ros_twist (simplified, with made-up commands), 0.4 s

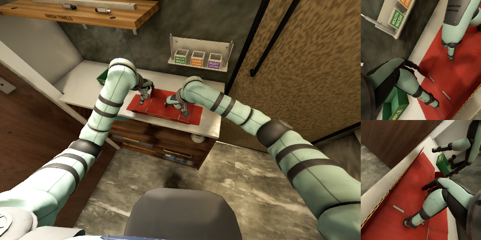R 540 64 811, 12 -6 -99, 38 93 -1, 58, tips 13 -8 102, 13 88 104, 5 37 63. L 567 189 872, 1 18 -98, -94 33 5, 61, tips 13 10 103, 13 -89 103, 5 -37 63. Base. Camera 175 5 1284, 54 4 -84, 6 -100 -1

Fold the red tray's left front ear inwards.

right_twist: {linear: {x: 0.000, y: 0.000, z: 0.000}, angular: {x: 0.00, y: 0.00, z: 0.00}}
right_gripper: {position: 0.044}
right_thumb: {thumb_x: 0.000, thumb_y: 0.000, thumb_z: 0.000}
right_index: {index_x: 0.000, index_y: 0.000, index_z: 0.000}
right_middle: {middle_x: 0.000, middle_y: 0.000, middle_z: 0.000}
left_twist: {linear: {x: -0.092, y: 0.126, z: -0.041}, angular: {x: -0.14, y: -0.39, z: 0.00}}
left_gripper: {position: 0.061}
left_thumb: {thumb_x: 0.000, thumb_y: 0.000, thumb_z: 0.000}
left_index: {index_x: 0.000, index_y: 0.000, index_z: 0.000}
left_middle: {middle_x: 0.000, middle_y: 0.000, middle_z: 0.000}
cmd_vel: {linear: {x: 0.000, y: 0.000}, angular: {z: 0.000}}
